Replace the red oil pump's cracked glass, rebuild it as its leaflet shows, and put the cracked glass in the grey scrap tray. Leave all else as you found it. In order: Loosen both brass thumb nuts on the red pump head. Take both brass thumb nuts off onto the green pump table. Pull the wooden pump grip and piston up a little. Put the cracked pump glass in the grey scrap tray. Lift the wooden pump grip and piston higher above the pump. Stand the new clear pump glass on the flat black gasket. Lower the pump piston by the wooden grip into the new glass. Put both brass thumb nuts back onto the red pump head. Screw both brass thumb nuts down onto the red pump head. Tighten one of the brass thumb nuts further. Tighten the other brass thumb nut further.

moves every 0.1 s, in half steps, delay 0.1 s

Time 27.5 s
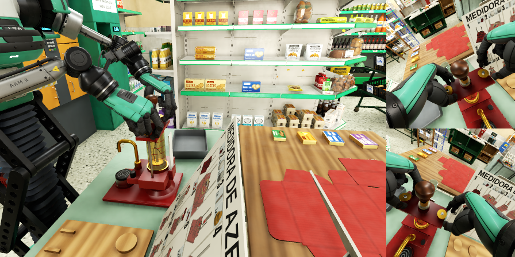C525 R466562375504597526599500483029t515525624i524569625m506568625r490540566l478539560e375532315 L470562405495597475401500517028t514475625i524432626m506432625r490460566l479461560e419518505

R515498583e541516549 L514500585
R531500561e539508542 L532502557t499500500m499506499
R527500502e516496508 L529500501i499504499m500502500
R510498438 L509496435
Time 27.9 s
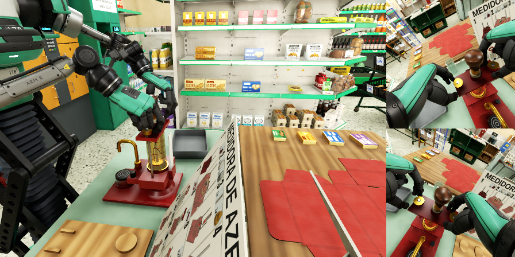C525 R470562387504597525599501484028t515525624i524569625m506569625r490540566l478539560e381533322 L474563417495597474401500517027t515474625i524432626m506432625r490460566l479461560e417515510

R486500415 L483498417e529518444
R468500443 L465498446e511510474
R470500503 L471500505t505496499e491498516
R491498566t500501500 L491500566t501499500e472484554
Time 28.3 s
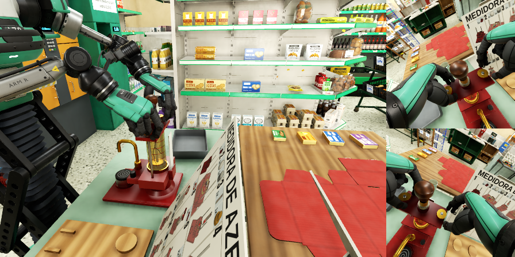C525 R466562375504597526599500483029t515525625i524569625m506568625r490540566l478539560e375531315 L470562405495597475401499517028t514475625i524432625m507432625r490460566l479461560e419517505

R514498585 L514500585e472476558
R531498561 L532502557
R527500501i500498500 L530500499
R509498435 L509498435
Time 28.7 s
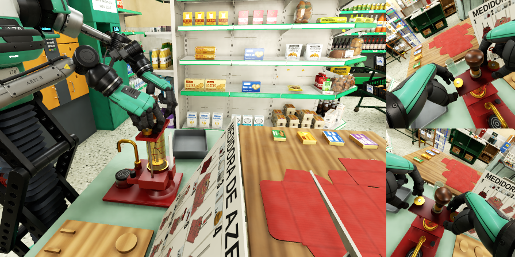C525 R470562387504597525599501484028t515525625i524569625m506569625r490540566l478539560e382533322 L474562417495597474401500517028t515475625i524432625m507432626r490460566l479461560e417515511

R485500417 L483498417
R468500445 L465498446
R469500505 L471500505t505495499
R491500566 L491500566t501499500
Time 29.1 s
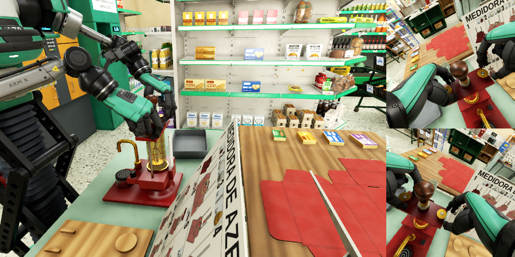C525 R466562375504597526599500483029t515525625i524568626m506568625r490540566l478539560e375532315 L470562405495597475401500517028t514475625i524432625m507432625r490460566l479461560e419518505

R515498583 L514500585e474472559
R531500561 L532502555
R528498511 L531500508
R514498471 L512496462
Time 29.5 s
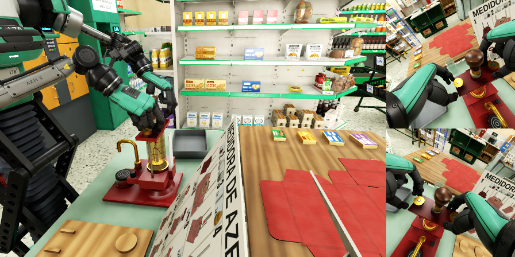C525 R470562387504597525599501484029t515525625i524569626m506569625r490540566l478539560e382534323 L474562417495597474401500517028t515475625i524432625m507432626r490460566l479461560e417515511

R501498458 L497498451
R497500472 L496500467
L499500489
Rt496504499 Lt505495499
